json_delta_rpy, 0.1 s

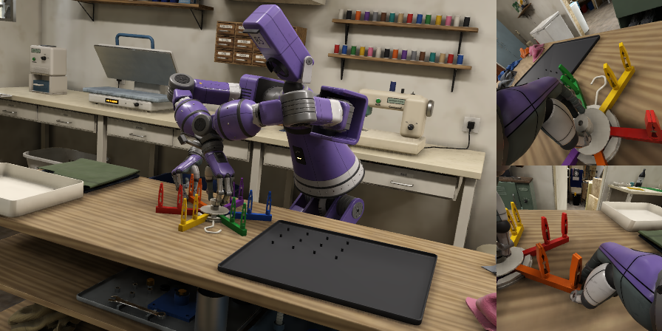R 511 2 16, 4 45 -89, 100 -10 0, 2, tips 15 34 124, 16 58 125, 6 44 67, -10 36 61. L 530 167 53, 0 0 -100, -6 -100 0, 34, tips 15 -22 124, 23 -71 126, 7 -71 125, -10 -40 66. Base. Camera 1404 1348 489, -63 -75 -22, -78 62 9

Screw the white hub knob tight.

{"right": {"grip": 0.00}, "left": {"position": {"x": -0.3, "y": -0.5, "z": 0.0}, "rotation": {"roll": 0.0, "pitch": -0.1, "yaw": 0.3}}}
